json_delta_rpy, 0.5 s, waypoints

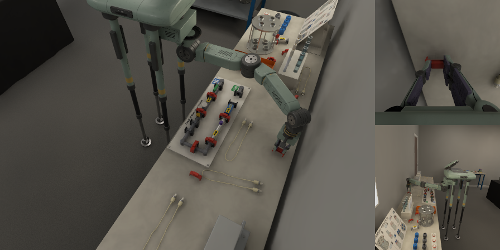R 854 -287 54, 0 0 -100, -98 22 0, 27. Base. Camera 689 -1024 1080, -25 53 -81, 91 41 -1

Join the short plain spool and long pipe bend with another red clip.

{"arm": {"position": {"x": -60.3, "y": -10.8, "z": 81.0}, "rotation": {"roll": 0.2, "pitch": 0.4, "yaw": 1.5}, "grip": 0.01}}
